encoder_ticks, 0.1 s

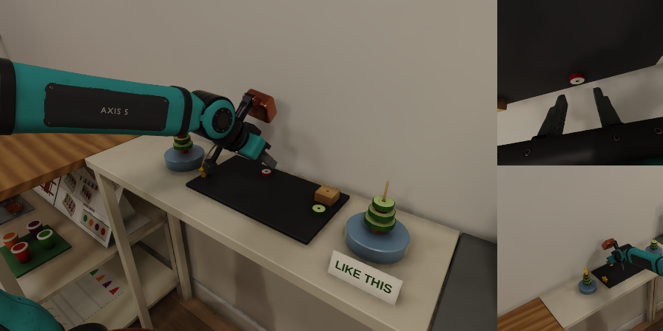R joints 17 -22 132 0 26 1, 542 -144 53, 67 -20 -72, 29 96 0, 41. Camera -76 -454 429, 76 43 -49, 48 -87 -3
2236,1793,3552,2043,2343,2054,41

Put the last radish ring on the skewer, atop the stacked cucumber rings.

2237,1806,3566,2044,2316,2052,41
